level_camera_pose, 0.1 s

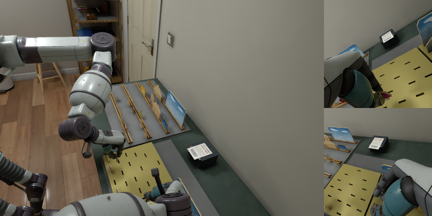R 30 652 345, -56 76 33, 77 34 53, 19, tips 21 38 153, 30 78 154, 6 78 154. L -136 723 556, 7 99 8, -83 10 -55, 0, tips 21 -45 153, 25 -65 155, 9 -56 79. Base. Camera 881, 6 62 78, 100 -9 0
R508663336444576533577534553019t500500500i500500500m500500500 L466681389507599508417510445000t500500500i500500500m500500500 B500500500

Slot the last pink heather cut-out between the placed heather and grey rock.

R507663336444576533577534553019t500500501m500500501 L465687376506599508418510443000t501491497i502510497
